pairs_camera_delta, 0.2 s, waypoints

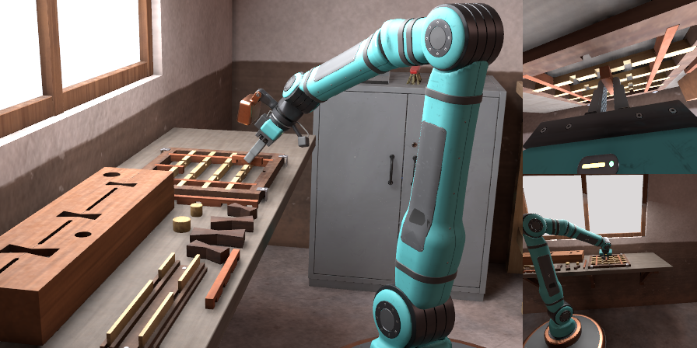R -28 -46 1884, -60 71 38, -27 26 -93, 13. Camera 546, 1 -96 -28

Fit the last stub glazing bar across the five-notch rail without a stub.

position x=+6 y=+7 z=+24 rotation rx=+0.4 ry=-4.3 rz=-1.5 grip=-13
